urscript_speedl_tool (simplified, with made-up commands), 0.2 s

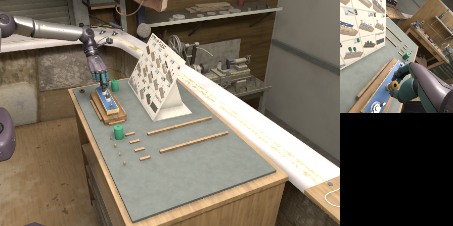R -309 667 1352, -1 100 1, 54 1 -84, 19, tips 15 27 125, 24 61 126, 6 62 125, -10 43 56, -22 42 51. Base. Camera 792, 0 52 85, 100 0 0

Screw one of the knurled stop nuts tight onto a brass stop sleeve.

speedl(in_tool([0.003, -0.001, 0.001, -0.01, -0.03, -0.52]), a=5)
rq_move(192)
set_thumb([0.000, -0.033, 0.005])
set_index([-0.002, 0.022, 0.005])
set_middle([0.000, 0.021, 0.006])
set_ring([0.000, 0.000, 0.000])
set_little([0.000, 0.000, 0.000])
set_base([0.000, 0.000, 0.00])
